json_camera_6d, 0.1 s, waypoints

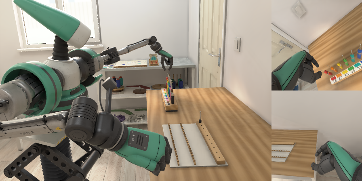R 45 158 566, 20 60 78, 96 3 -27, 13, tips 15 27 124, 15 67 126, 6 44 74, -10 41 66, -21 39 60. L 219 -152 1669, 5 96 28, -100 4 3, 6, tips 15 -31 124, 16 -60 125, 6 -44 74, -10 -40 65, -21 -39 59. Base. Camera 522, -5 -96 -28
{"right": {"position": [0.045, 0.158, 0.566], "rotation": [0.184, -0.803, 0.567, 0.963, 0.030, -0.269], "gripper": 0.013, "thumb": [0.015, 0.027, 0.124], "index": [0.015, 0.067, 0.126], "middle": [0.006, 0.044, 0.074], "ring": [-0.010, 0.041, 0.066], "little": [-0.021, 0.039, 0.060]}, "left": {"position": [0.219, -0.152, 1.669], "rotation": [-0.019, 0.285, -0.958, -0.999, 0.039, 0.031], "gripper": 0.006, "thumb": [0.015, -0.031, 0.124], "index": [0.016, -0.060, 0.125], "middle": [0.006, -0.044, 0.074], "ring": [-0.010, -0.040, 0.065], "little": [-0.021, -0.039, 0.059]}, "base": [0.000, 0.000, 0.000]}

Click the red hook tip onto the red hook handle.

{"right": {"position": [0.045, 0.158, 0.566], "rotation": [0.192, -0.800, 0.569, 0.962, 0.038, -0.270], "gripper": 0.013, "thumb": [0.015, 0.027, 0.124], "index": [0.015, 0.066, 0.125], "middle": [0.006, 0.044, 0.073], "ring": [-0.010, 0.041, 0.066], "little": [-0.021, 0.039, 0.060]}, "left": {"position": [0.220, -0.151, 1.669], "rotation": [-0.009, 0.283, -0.959, -0.999, 0.048, 0.024], "gripper": 0.009, "thumb": [0.015, -0.029, 0.124], "index": [0.015, -0.063, 0.126], "middle": [0.006, -0.043, 0.074], "ring": [-0.010, -0.041, 0.065], "little": [-0.021, -0.039, 0.059]}, "base": [0.000, 0.000, 0.000]}
